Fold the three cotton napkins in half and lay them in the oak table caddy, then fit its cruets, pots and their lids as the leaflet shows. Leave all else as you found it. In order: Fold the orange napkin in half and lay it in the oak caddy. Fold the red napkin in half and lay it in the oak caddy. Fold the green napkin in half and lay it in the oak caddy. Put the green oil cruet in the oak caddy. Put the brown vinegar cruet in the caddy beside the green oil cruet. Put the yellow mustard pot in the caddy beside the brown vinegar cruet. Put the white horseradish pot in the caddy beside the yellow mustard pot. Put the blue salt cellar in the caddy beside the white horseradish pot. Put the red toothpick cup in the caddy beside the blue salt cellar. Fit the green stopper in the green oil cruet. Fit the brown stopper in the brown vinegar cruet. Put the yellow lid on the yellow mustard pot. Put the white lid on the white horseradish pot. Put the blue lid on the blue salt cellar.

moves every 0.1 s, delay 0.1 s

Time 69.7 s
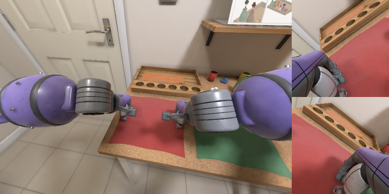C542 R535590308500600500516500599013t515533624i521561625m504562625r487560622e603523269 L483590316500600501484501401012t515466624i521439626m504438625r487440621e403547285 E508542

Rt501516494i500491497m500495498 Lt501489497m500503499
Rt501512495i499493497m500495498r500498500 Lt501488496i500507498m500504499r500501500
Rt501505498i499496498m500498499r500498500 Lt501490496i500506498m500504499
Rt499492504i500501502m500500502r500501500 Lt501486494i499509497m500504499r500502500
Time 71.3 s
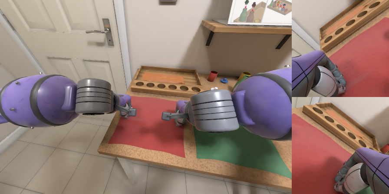C542 R535589308500600500516500599000t515541625i521555626m504554626r487553622e603523269 L483590316500600501484501401000t515455623i521446625m504445624r487448621e403547285 E508542

Rt500505500i500494499m500494500
Ri500496499m500499499 Lt501508503i499500501m500498502r500501500
Rt501515495i499490497m500495498 Lt501506504i498503501m500501502r500500501
Rt503528488i498482493m501492496 Lt501504503i498504500m500502501r500502500
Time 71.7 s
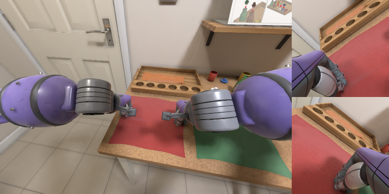C542 R535589308500600500516500599000t515542626i522552626m504549626r487547622e603523269 L483590316500600501484501401000t514451621i523446625m504447624r487449621e403548285 E508542

Rt504537481i497478489m501488494 Lt501498501i500506499m500504500r500504500
Rt505536482 Lt501496500i500506498m500505500
Li500506498m500505500
Lt502492497i499507498m501502499
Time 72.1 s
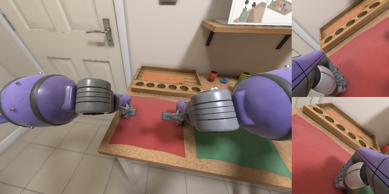C542 R535590308500600500516500599000t515546625i522551626m505547625r487547622e603523269 L483590316500600501484501401000t514457625i522448626m503449626r487452622e403547285 E508542

Lt503477491i498515494m501507496
R500500500 L500500500t505466484i497522490m501510494
Lt505466483i496523489m501511494
Lt506467483
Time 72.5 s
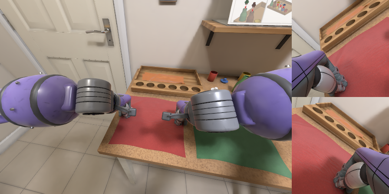C542 R535589308500600500516500599000t515547625i522552626m506547625r487547622e603523269 L483590316500600500484500401000t513453624i523450626m503450625r487453622e403547285 E508542

Lm503511495
hold
Rt504533483 Lt506471485
Lt506473485i496519491
Lt506470484i496520490
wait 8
Rt504530485i496479490m499492495 L500499500t506473487i497517491m503509495
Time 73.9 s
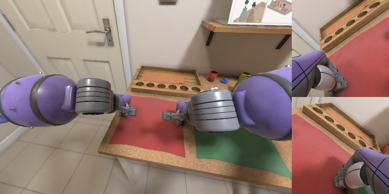C542 R535589308500600500516500599000t515547624i522552626m506547625r487547622e603523269 L483589316500600501484501401000t513450623i522452625m502452626r487453622e403547285 E508542

R499498499t503526488i497482492m499493496 L500498499t505477490i497515493m503508496
R498496498t502518492i497487494m500496497r500502500 L500497499t504485493i498510495m502505496r500497500
R498495497t502506497i498493497m501500499 L500496498t503497498i499505498m501502498
R499496498t501492500i500504500m501508501r500509500 L500496498t502511501i500493501m500493500r500493500
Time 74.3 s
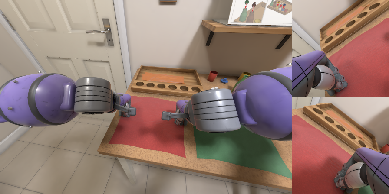C542 R534588307500600500516500599000t514547624i521553626m504547625r487548622e603522269 L483588316500600501484501401000t513450623i522451625m503450626r487452622e403547285 E508542

R499497499t501496500i500497499m500503501r500503500 L501497499t501508501i500498501m500499500r500498500
Rt500491500i500505500m500508501r500507500 L501498500t501513501i500493501m499494500r500494500
R500499500t500489500i500507499m500511501r500508500 L500499500t500518501i501488501m499491501r500490500
Rt500490500i500508499 Li501491500m500491501r500489500
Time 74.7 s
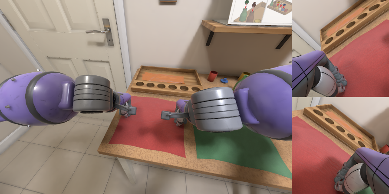C542 R534587307500600500516500599000t515540624i521555626m504553625r487554622e603522269 L483587316500600501484500401000t514458623i522446627m503446625r487446621e404547285 E508542

Rm500507500r500507500 Lt500508500i500491500m501493500r500493500
Li499497499
hold
Lt501500501i499501499
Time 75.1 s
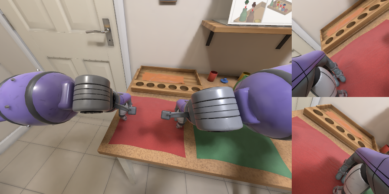C542 R534587307500600500516500599015t515532624i521562625m504562625r487563622e603521269 L483587316500600501484501401017t514469624i522437626m504437626r487438621e404547285 E508542

Rt500497500i500503500m500503500r500503500 Lt501502501i499498499m500498500r500497500
Rt500496500i500504500m500504500r500504500 Lt501503501i499497500m500496500r500496500
Rt500496500 L500499500t501503500
Li500498500
hold
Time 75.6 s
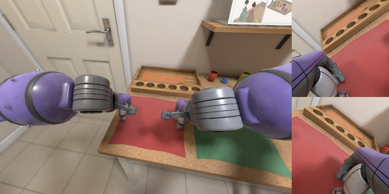C542 R534587307500600500516500599022t515528624i521565625m504566625r487566622e603521269 L483587316500600501484500401022t515471625i521435626m504434626r487434621e404546285 E508542

hold
Rt500497500i500503500m500503500r500503500 Lt500502500i500498500m500498500r500498500
Rt500496500i500504500m500504500r500504500 Lt500504500i500496500m500497500r500496500
hold
hold
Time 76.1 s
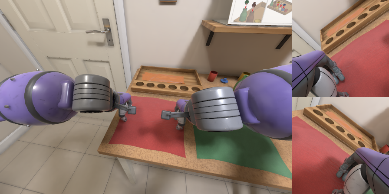C542 R534587307500600500516500599029t515525624i521569625m504569625r487570622e603521269 L483587316500600501484501401028t515475624i521431626m504431626r487431621e404546285 E508542

Rt500497500i500503500m500502500r500502500 Lt500502500i500498500m500498500r500498500
Rt500496500i500504500m500504500r500504500 Lt500504500i500496500m500496500r500496500
L500501500
Rm500502500
hold
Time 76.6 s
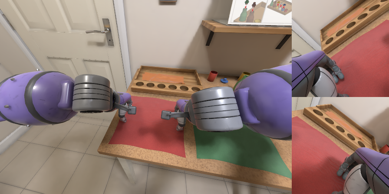C542 R534587307500600500516500599037t515521624i521573625m504573625r487574622e603521269 L483587316500600501484501401036t515479624i521427626m503427626r487427622e404546285 E508542

hold
Rt500497500i500503500m500503500r500502500 Lt500502500i500498500m501498500r500498500
R500501500t500496500i500504500m500504500r500503500 L500501500t500504500i500496500m501496500r500496500
R500502500t500497500i500502500m500502500r500502500 L500502500t500502500i500499500m500498500r500498500
R500503500t501496500i500504500m500504500r500504500 L500502500t500505500i500496500m500496500r500496500
Ri500502500m500502500 L500502500t500502500i500498500m500498500r500498500
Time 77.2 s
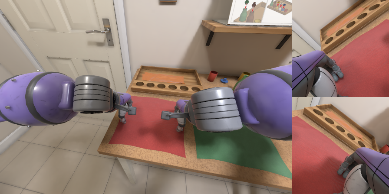C542 R534588307500600500516500599045t514517624i521577625m504577625r487577622e603522269 L483588316500600501484501401043t515482624i521423626m504424626r487423622e404547285 E508542

R500501500t500497500i500503500m500503500r500503500 Lt500504500i500496500m500496500r500496500
Rr500502500 L500501500r500498500
hold
Rt500499500
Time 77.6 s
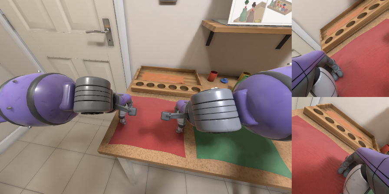C542 R534588307500600500516500599051t515514624i521580625m504580625r487580622e603522270 L483588316500600501484501401051t515486624i521420626m504420626r487420622e404547285 E508542

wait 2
R500501500 L500501500
hold
R500502500 L500502500
R500503500 L500503500
R500504500 L500504500
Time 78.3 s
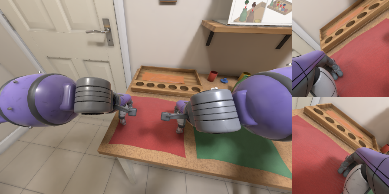C542 R534589307500600500516500599052t515513624i521580625m504580625r487581622e603522270 L483589316500600501484501401052t515486624i521420626m504419626r487420622e404547285 E508542

R500504500 L500503500
L500502500
R500503499 L500502500
hold
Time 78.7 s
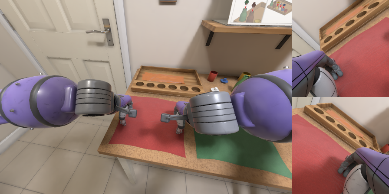C542 R534590307500600501516499599052t515513624i521580625m504580625r487581622e603523270 L483590316500600501484501401052t515486624i521420626m504420625r487420622e404548285 E508542

L500502500499500500500
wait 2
Rt500502500i500499500r500495500 Lt501497500i500501500m500501500r500504500
Rt501507500i500497500m500498500r500494500 Lt501493500i500504500m500502500r500506500
Rt501511500i499494500m500497500 Lt501489499i500506499m500503499
Rt501512499i499494500m500496500r500497500
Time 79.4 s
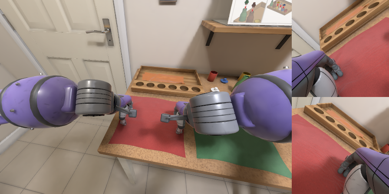C542 R534590307500600501516499599051t515514624i521579625m504580625r487577622e603523270 L483590316500600501484501401049t515485624i521420626m504420625r487423622e404548285 E508542

Rt501516498i500492499m500494499r500498500 Lt501489498i500508499m500505499r500503500
Rt501513498i500494499m500494499r500496500 Lt500493499i500505500m500504500r500503500
Rm500494500r500495500 Lt500494499i500506499m500504500r500503500
Rt500501500i500497500r500495500 Lt500498500i500505500m500503500r500503500
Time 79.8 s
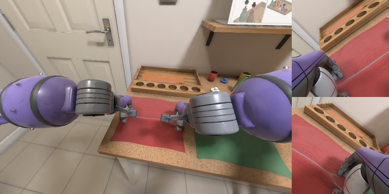C542 R534590307500600501516499599030t516528623i521572625m504575624r487573622e603523270 L483590316500600501484500401032t516473623i521426625m504425624r487427622e404548285 E508542

Rt499497501r500496500 Lt500501501i500503500r500503500
R500502499 Lm500502501r500503500
Rt499495501i500501500r500501500 Li500502500r500503500
Ri500502500m500501500 Lt500498500i500504500m500502500
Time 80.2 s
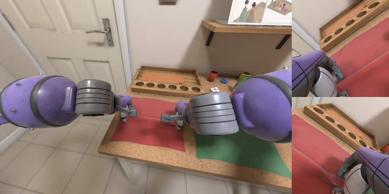C542 R534590307500600501516499599027t516529623i521569625m504573625r487568622e603523270 L483590316500600501484501401029t516472623i521428625m504428625r487431622e404548285 E508542

Rt499493502i500502501m500498501r500504500 Lr500502500
Rt499496502i500499501m500496501r500501500 Lt500494499i500505500m500504500r500502500
Rt500502500i500498500m500499500r500498500 Lt500493499i500507499m500504500r500502500
Rt501510498i500493499m500497499r500495500 Lt500495499i500506499r500502500
Rt501511497i500493498m500496499r500495500 Lt500499500m500502500r500503500
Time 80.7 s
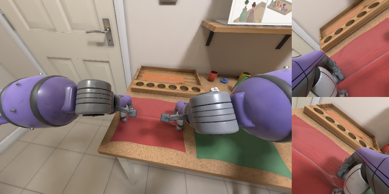C542 R534590307500600501516499599028t515527624i521569625m504572625r487570622e603523270 L483590316500600501484501401021t516468623i521432625m504431625r487434621e404548285 E508542

Rt500507499i500497500m500497500 Lt500502501r500503500
Rt499500500r500498500 Lt500504501i500500501
Rt499497501r500498500
Rt500497501 Lt500503500r500499500
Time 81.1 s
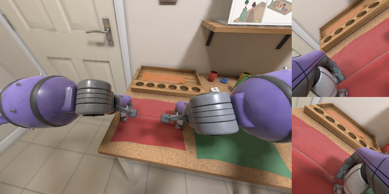C542 R534590307500600501516499599016t516536622i521564624m504569624r487565622e603523270 L483590316500600500484500401018t516467623i521435625m504433625r487437621e404548285 E508542

Rt500500501r500498500 Lt499503501m500501500r500497500
Rt501504499i500498500m500497500 Lt500499500i500501499m500500501r500501500
Lt500494499i500503499m500501500
Rr500498500
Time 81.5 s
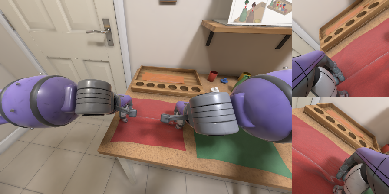C542 R534590307500600501516499599017t515534623i521564625m504569625r487564622e603523270 L483590316500600501484501401021t515471624i521435625m504433625r487436621e403548285 E508542

Rt500502500i500498500m500498500 Lt500494499i500503500
Rt500505499i500496499m500497500 Lt501492498i499505499m500503499r500501500
Rt500508498i500494498m500496499 Lt501489496i499507498m500504499
Rt501513495i500491497m500495498r500499500 Lt501485495i499510497m500506499r500502500
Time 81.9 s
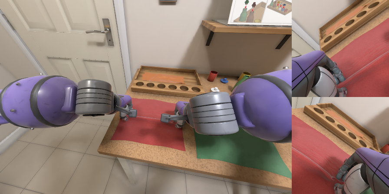C542 R534590307500600501516499599011t516538622i521562625m504566625r487562622e603523270 L483590316500600500484500401012t516463622i521438625m504434625r487438621e404548285 E508542

Rt501513495i500492498m500494499r500498500 Lt501485494i500511497m500505499
Rt502513494i500491497m500495499 Lt501486494i500512496m500505498
Rt502516493i499489496m501495499 Lt502485493i500513495m500505498r500502500
Rt502517492i499487495m501494498r500498500 Lr500502500
